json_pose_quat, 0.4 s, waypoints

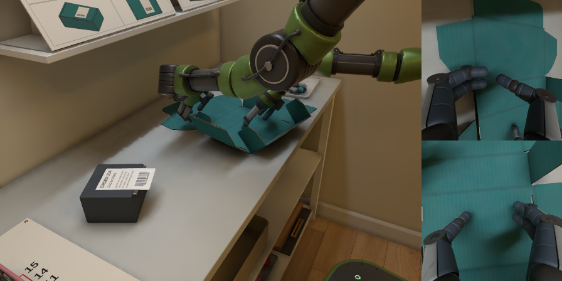R 539 -29 802, 51 -8 -86, -5 -100 6, 73, tips 0 -46 145, 12 45 147, -12 45 147. L 695 76 821, 38 -36 -85, -18 -93 31, 13, tips 0 16 130, 12 -14 130, -12 -15 130. Base. Camera -5 747 1289, 59 -62 -51, -74 -67 -4
{"right": {"position": [0.539, -0.029, 0.802], "rotation": [0.038, 0.964, -0.018, 0.264], "gripper": 0.073, "thumb": [0.000, -0.046, 0.145], "index": [0.012, 0.045, 0.147], "middle": [-0.012, 0.045, 0.147]}, "left": {"position": [0.695, 0.076, 0.821], "rotation": [0.173, 0.961, -0.057, 0.208], "gripper": 0.013, "thumb": [0.000, 0.016, 0.130], "index": [0.012, -0.014, 0.130], "middle": [-0.012, -0.015, 0.130]}, "base": [0.000, 0.000, 0.000]}

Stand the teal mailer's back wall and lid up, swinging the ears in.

{"right": {"position": [0.535, -0.030, 0.792], "rotation": [0.045, 0.965, -0.012, 0.257], "gripper": 0.079, "thumb": [0.000, -0.050, 0.145], "middle": [-0.012, 0.047, 0.147]}, "left": {"position": [0.669, 0.077, 0.839], "rotation": [0.173, 0.955, -0.061, 0.234], "thumb": [0.000, 0.016, 0.129], "index": [0.012, -0.015, 0.131]}}
